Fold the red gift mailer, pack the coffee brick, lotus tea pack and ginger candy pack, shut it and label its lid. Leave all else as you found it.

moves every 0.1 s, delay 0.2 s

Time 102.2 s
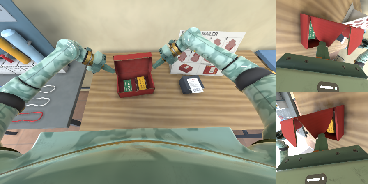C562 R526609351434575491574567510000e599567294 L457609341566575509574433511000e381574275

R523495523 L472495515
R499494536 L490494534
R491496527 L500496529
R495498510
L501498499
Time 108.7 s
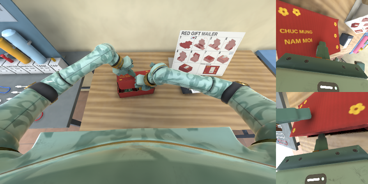C562 R494626325451584524587547513000e590582290 L492619341557582509581443512000e405581290

R510503485 L501516493
R519495478 L501516494
R526489481 L500515495
R531487489 L500513497
R535486496 L500513497
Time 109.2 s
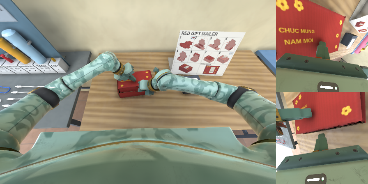C562 R502626318451584525587547513000e597582285 L492627338557582509581443512000e405585286

R534486499 L500512498
R521491500 L500510498
R507497500 L500508499
L499507499
L499506500
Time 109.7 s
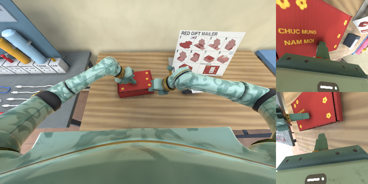C562 R514621317451584525587547513000e609575279 L492632337557582509581443512000e406587285

hold
hold
hold
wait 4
R519499510505493492524 L500482500
R539498519511486485500 L500462501500500502500
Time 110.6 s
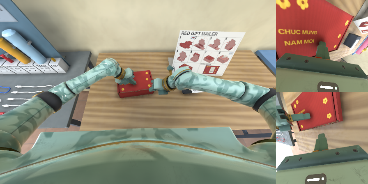C562 R514621317451584524587547513000e609575279 L492633337557582509581443512000e406588284

R548497522513482483500 L501457509498500511500
R549498520513482482500 L502465517496500520500
R549497518514483482500 L504474527496500526500
R550497516514483482500 L504481533496500528500
R550497514514482482500 L504483535496500528500
